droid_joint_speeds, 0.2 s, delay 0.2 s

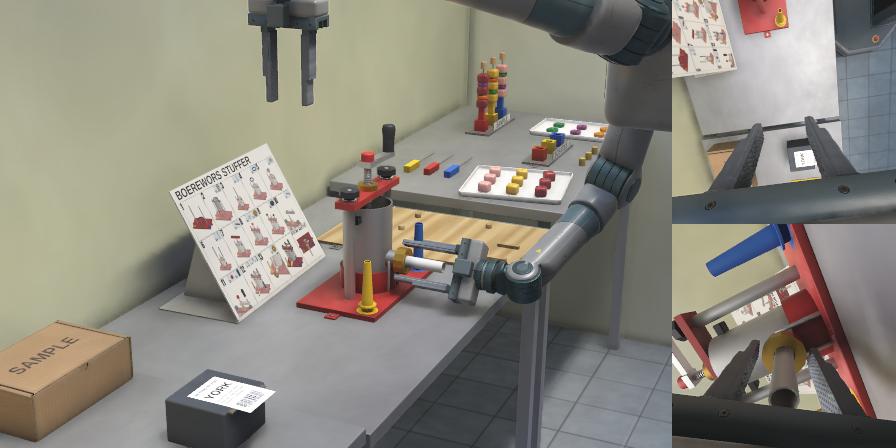R joints 13 12 -78 78 -80 -75 55, 538 -17 71, 100 -3 0, 2 55 -83, 66. L joints 120 53 -115 99 -73 87 -51, 598 370 493, 0 0 -100, -100 3 0, 57. Torso joints 884. Camera -261 1982 884, 41 -85 -32, -90 -43 0

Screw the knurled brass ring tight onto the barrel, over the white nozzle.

[0.07, 0.02, -0.10, -0.01, 0.05, -0.05, -1.97, 0.49, 0.00, 0.00, 0.00, 0.00, 0.00, 0.00, 0.00, 0.56, 0.000]
